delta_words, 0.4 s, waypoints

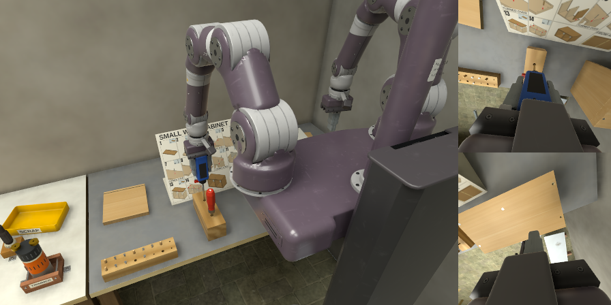R 375 536 930, 0 100 0, 98 0 17, 0. L -110 637 811, 1 100 1, 93 -1 37, 46. Base. Camera 1659, -1 57 82, 100 2 0

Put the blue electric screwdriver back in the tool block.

R right 0 L right 1 down 11 tipaway 0 close 10 B500500500
